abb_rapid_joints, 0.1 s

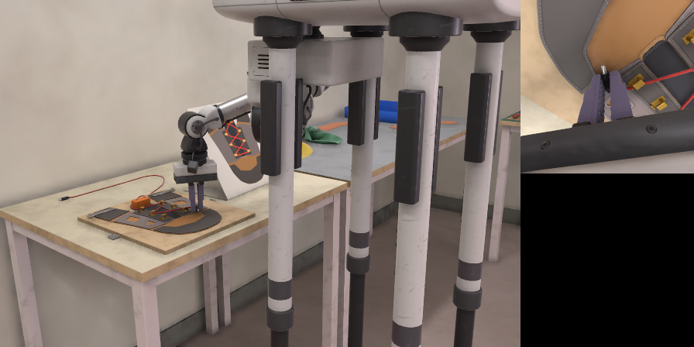R joints 73 100 -103 141 -94 73 -79, 545 -24 35, 1 0 -100, 55 83 1, 9. Torso joints 625. Base. Camera -482 922 516, 62 -74 -27, -77 -64 -2
MoveAbsJ [72.8,100.4,-103.3,141.0,-94.3,73.3,-78.9], vmax, fine, tool0;
g_MoveTo 8.6;
Set_torso [625.1];
Set_base [0.0,0.0,0.0];

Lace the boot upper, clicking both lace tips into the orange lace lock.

MoveAbsJ [72.1,99.9,-103.2,142.8,-95.0,73.5,-67.8], vmax, fine, tool0;
g_MoveTo 0.4;
Set_base [-0.1,-0.1,0.0];
